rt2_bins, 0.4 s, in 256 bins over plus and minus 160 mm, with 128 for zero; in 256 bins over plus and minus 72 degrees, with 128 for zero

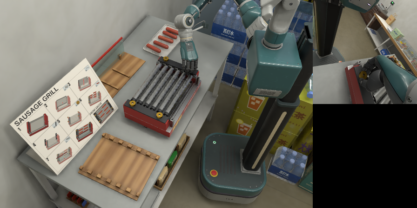R 349 -116 130, 1 0 -100, -39 92 0, 19, tips 16 31 124, 22 66 125, 3 64 124, -12 62 121, -27 64 110. Base. Camera 382 955 1196, 8 -61 -79, -99 -13 1

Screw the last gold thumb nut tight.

0 127 128 127 128 128 189 191 126 116 131 129 136 130 128 133 129 128 130 128 128 130 128 128 128 128
